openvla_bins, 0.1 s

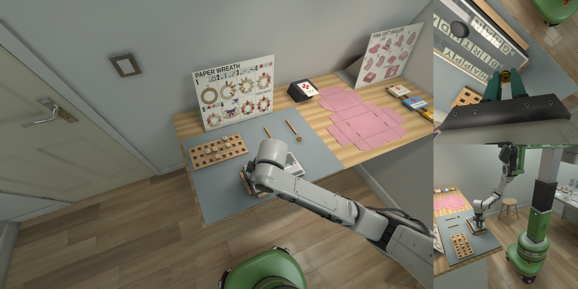R 154 137 597, 1 48 87, -33 83 -46, 23. Base. Head -20 61. Camera 670, 0 -49 -87

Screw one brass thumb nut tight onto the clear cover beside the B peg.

128 128 128 128 149 165 27 128 128 128 128 128
